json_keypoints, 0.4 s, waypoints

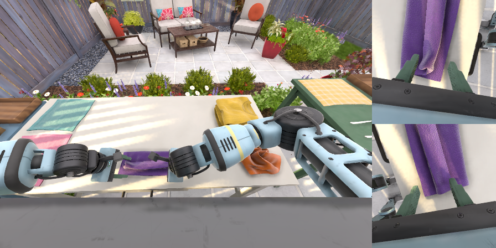R 352 66 830, 25 30 -92, 97 -2 26, 60. L 351 253 831, 23 -31 -92, -97 3 -25, 59. Base. Head 0 52. Camera 161 0 1361, 62 0 -78, 0 -100 0
{"right": {"points": [321.8, 29.7, 940.1, 312.8, 66.5, 819.4, 390.2, 65.3, 839.9]}, "left": {"points": [323.7, 290.5, 941.3, 312.8, 254.8, 820.6, 389.7, 252.1, 840.6]}, "base": [0.0, 0.0, 0.000], "head": [-0.001, 0.899]}

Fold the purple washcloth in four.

{"right": {"points": [369.5, 32.3, 943.8, 327.4, 67.2, 827.8, 417.6, 66.1, 829.9]}, "left": {"points": [359.7, 288.3, 944.5, 316.3, 256.6, 828.2, 405.8, 253.7, 830.1]}, "head": [0.001, 0.898]}
